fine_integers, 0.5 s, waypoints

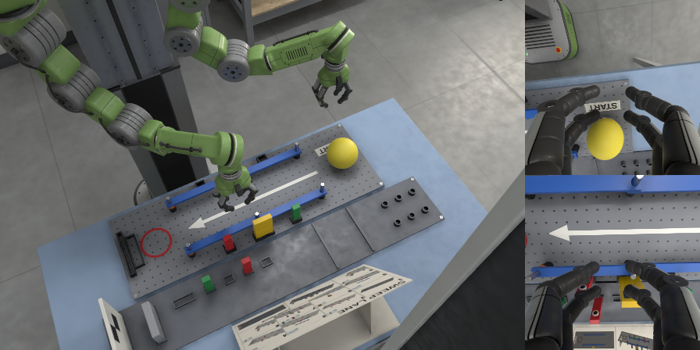R 460 113 144, 0 0 -100, -1 100 0, 32, tips 18 -24 146, 18 24 146, -18 23 146, -18 -24 146. L 256 532 141, 0 0 -100, 14 99 0, 32, tips 18 24 147, 18 -24 146, -18 -24 147, -18 24 146. Base. Camera 1096 -37 1325, -49 18 -85, 42 91 -5
46014,11255,14450,130,-31412,-57,3195,1842,-2370,14640,1842,2425,14641,-1842,2339,14636,-1842,-2353,14635,25618,53167,14150,-2159,-31329,-41,3154,1799,2368,14661,1842,-2387,14644,-1842,-2397,14655,-1842,2363,14629,0,0,0

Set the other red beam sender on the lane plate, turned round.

62112,6914,12458,27,-34714,58,3247,1842,-2470,14640,1842,2497,14636,-1842,2364,14641,-1842,-2453,14635,25732,53370,14011,-2159,-31322,-19,3137,1799,2375,14660,1842,-2396,14639,-1842,-2346,14645,-1842,2302,14619,0,0,0
